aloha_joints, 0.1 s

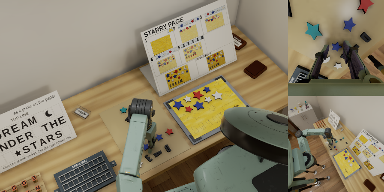R joints -93 100 74 129 72 96 15, 544 159 878, 0 0 -100, -80 -60 0, 42. Torso joints 587. Base. Camera -101 448 2147, 54 -25 -80, -48 -88 -5
[-1.615, 1.747, 1.297, 2.244, 1.260, 1.674, 0.257, 0.35, 0.587, 0.000, 0.000, 0.000]

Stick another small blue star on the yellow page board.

[-1.615, 1.741, 1.309, 2.247, 1.272, 1.667, 0.257, 0.35, 0.587, 0.000, 0.000, 0.000]
